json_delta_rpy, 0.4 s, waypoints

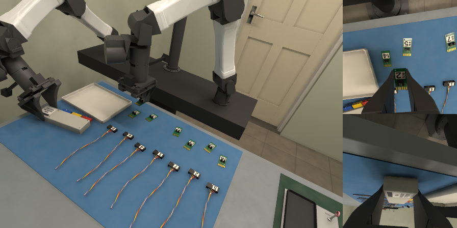R 511 -155 14, -14 64 -75, -98 -22 0, 52. L 304 89 94, 1 0 -100, 4 100 0, 23. Camera 783 410 483, -73 -32 -61, -50 85 16

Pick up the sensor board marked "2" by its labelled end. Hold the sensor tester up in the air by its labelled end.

{"right": {"position": {"x": -7.1, "y": -1.2, "z": 7.9}, "rotation": {"roll": -0.3, "pitch": 1.3, "yaw": -0.3}, "grip": 0.55}, "left": {"position": {"x": 1.8, "y": -4.1, "z": 0.6}, "rotation": {"roll": -0.1, "pitch": -0.1, "yaw": -0.7}, "grip": 0.17}}
